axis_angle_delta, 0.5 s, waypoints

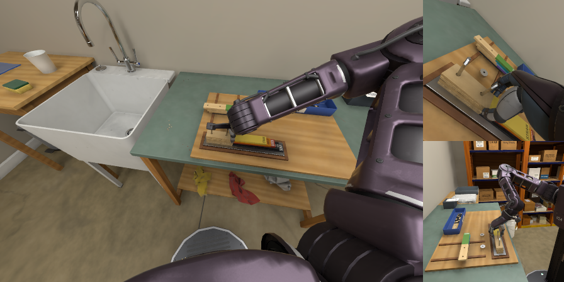R 442 -151 912, 0 -1 -100, 94 -34 1, 29, tips 13 18 104, 20 59 106, 5 60 105, -8 36 47, -19 35 42. Base. Camera 125 -15 1305, 61 -11 -79, -18 -98 0

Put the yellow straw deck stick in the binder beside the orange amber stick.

position: -0.1 0.0 1.4; rotation: 0.31 -0.78 -0.54 0.1; gripper: 2.8; thumb: 0.0 -0.1 0.0; index: 0.0 0.1 0.0; middle: 0.0 0.1 0.0; ring: 0.0 0.0 0.0; little: 0.0 0.0 0.0
base: 0.0 0.0 0.0
